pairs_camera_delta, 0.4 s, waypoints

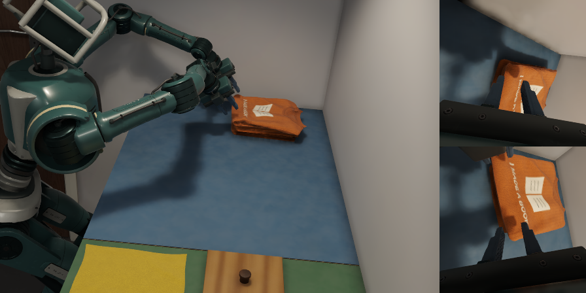R 35 -131 1796, 49 51 71, 86 -42 -30, 32. L 45 -201 1917, 51 63 58, 86 -43 -29, 32. Base. Camera 1708, 8 -85 -51

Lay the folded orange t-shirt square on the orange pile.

R: position x=+11 y=-34 z=-121 rotation rx=-5.2 ry=-3.2 rz=+10.4 | L: position x=+33 y=-82 z=-72 rotation rx=-0.8 ry=-5.5 rz=+11.2 | base forward=+0 left=+0 turn_left=+0.0
